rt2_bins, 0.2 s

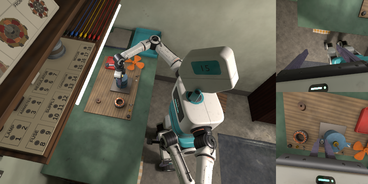R 486 -347 985, 0 0 -100, -26 -97 0, 21. L 272 240 1080, 0 0 -100, 0 -100 0, 128. Base. Camera 484 462 2103, -10 -53 -84, -99 9 6

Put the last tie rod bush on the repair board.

0 128 128 128 128 128 128 255 128 128 128 128 128 128 0 128 128 128
